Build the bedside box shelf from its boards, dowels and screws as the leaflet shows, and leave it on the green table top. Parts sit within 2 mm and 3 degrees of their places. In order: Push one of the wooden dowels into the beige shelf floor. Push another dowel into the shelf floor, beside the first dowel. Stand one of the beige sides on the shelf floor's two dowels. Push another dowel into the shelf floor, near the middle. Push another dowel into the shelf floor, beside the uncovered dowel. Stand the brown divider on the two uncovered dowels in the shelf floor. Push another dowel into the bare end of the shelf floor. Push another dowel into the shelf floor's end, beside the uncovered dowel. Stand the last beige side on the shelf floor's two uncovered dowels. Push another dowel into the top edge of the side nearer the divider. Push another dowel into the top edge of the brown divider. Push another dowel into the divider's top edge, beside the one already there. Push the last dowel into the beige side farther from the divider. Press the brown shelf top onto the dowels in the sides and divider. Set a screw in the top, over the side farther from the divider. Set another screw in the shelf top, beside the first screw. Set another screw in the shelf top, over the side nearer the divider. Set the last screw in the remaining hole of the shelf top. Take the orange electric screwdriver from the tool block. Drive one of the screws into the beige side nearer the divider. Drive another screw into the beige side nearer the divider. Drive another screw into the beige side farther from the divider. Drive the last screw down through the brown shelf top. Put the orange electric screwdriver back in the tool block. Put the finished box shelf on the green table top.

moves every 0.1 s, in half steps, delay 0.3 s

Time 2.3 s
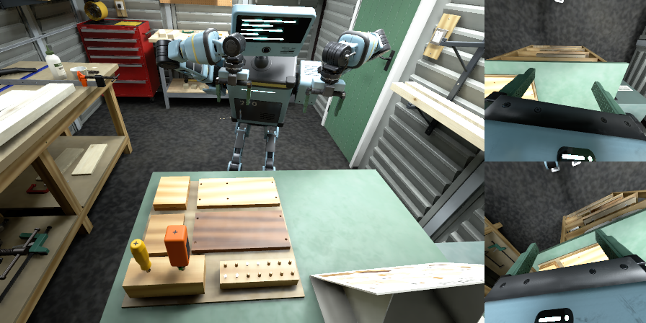C539 R493597477500600500599500484110e425561507 L580596458500600500599500485110e637544511

hold
R500494500e501512490 L500494500
R500480502e504524476 L500480502e497476508
R500466502e507522471 L500464502e493458513
R500454500498500500500e514512473 L500452500498500500500e491450513
R500448500e516502478 L500448500e493452511
R500452500e515492485 L500452500e493454507
R500458500e509482493 L500458500e494456505
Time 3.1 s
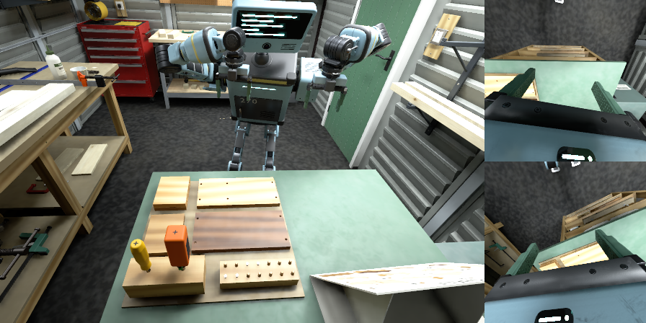C539 R493591477500600499599500484110e426564504 L580590459500600499599500485110e636539512

R500458500e506468499 L500458500e494456505
R500462498e504462504 L500462500e494456505
R500470498e501464506 L500470498e496458500
R500488498502500500500e498480504 L500488498502500500500e498472496
R500500498
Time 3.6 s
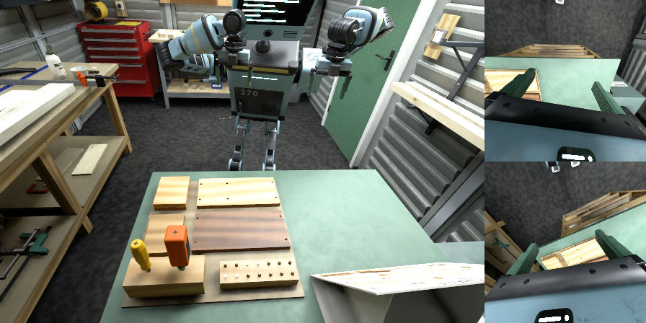C539 R493578477500600499599500484110e429560500 L580577459500600499599500485110e634526514

hold
L500498500
hold
hold
hold
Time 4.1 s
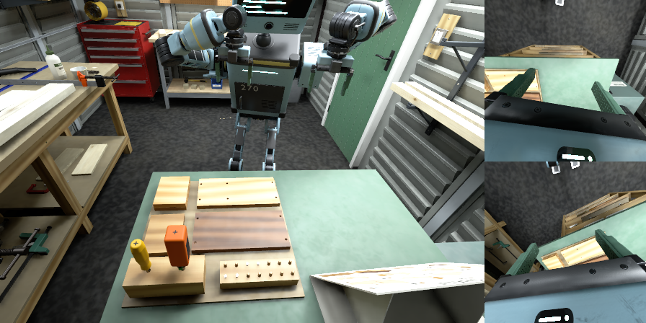C539 R493576477500600500599500484110e429556501 L580575458500600500599500485110e633520514

L502500496498500500500
L503500494494500501500
L507500489490500501500
L509500485488500501500
L508498481484500501500
L510496479480500502500
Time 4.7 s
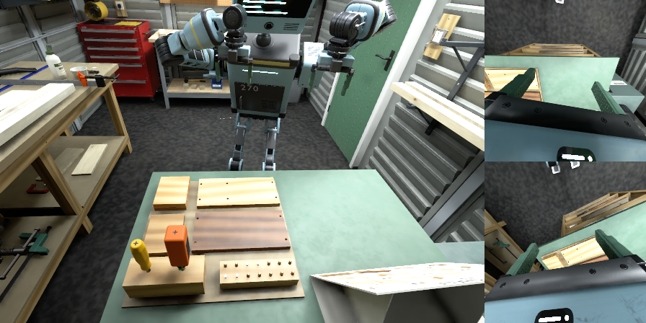C539 R493576477500600500599500484110e429556501 L580575457500600498599500485110e634520514

L512496475476502502500
L511494471474504504500
L511490469470504505500
L511488467468504505500
L509482467466506505500
